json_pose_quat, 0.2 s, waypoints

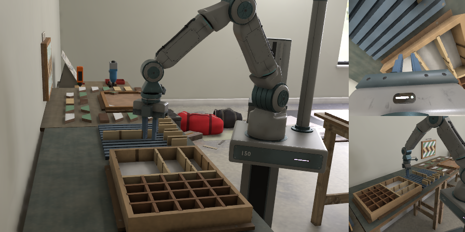R 342 -394 92, 0 0 -100, 7 100 0, 21. Base. Camera 1538 -55 502, -94 -20 -26, -22 97 5
{"arm": {"position": [0.342, -0.394, 0.092], "rotation": [0.001, 0.036, 0.999, -0.002], "gripper": 0.021}, "base": [0.000, 0.000, 0.000]}

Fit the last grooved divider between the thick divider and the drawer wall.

{"arm": {"position": [0.312, -0.417, 0.092], "rotation": [0.001, 0.123, 0.992, -0.002]}}
